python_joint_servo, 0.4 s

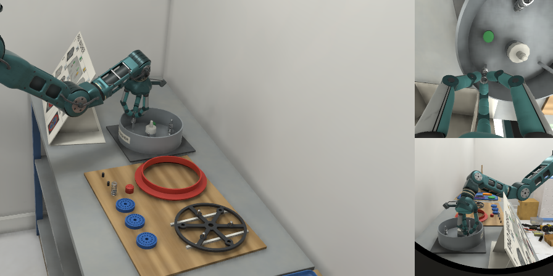R joints -23 46 67 28 -80 148, 585 288 87, -5 8 -100, -49 -87 -5, 12, tips 0 -14 152, 13 7 152, -12 7 152. Torso joints 642. Base. Camera 75 -1301 945, 40 78 -49, 91 -39 13
arm.servo_j([-0.408, 0.799, 1.173, 0.484, -1.392, 2.581])
arm.gripper.move(0.012)
arm.move_thumb(0.000, -0.014, 0.152)
arm.move_index(0.013, 0.007, 0.152)
arm.move_middle(-0.012, 0.007, 0.152)
torso.move(0.642)
base.move(0.000, 0.000, 0.000)

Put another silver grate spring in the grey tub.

arm.servo_j([-0.359, 0.810, 1.067, 0.617, -1.339, 2.539])
arm.gripper.move(0.000)
arm.move_thumb(0.000, -0.008, 0.149)
arm.move_index(0.004, 0.003, 0.148)
arm.move_middle(-0.003, 0.001, 0.147)
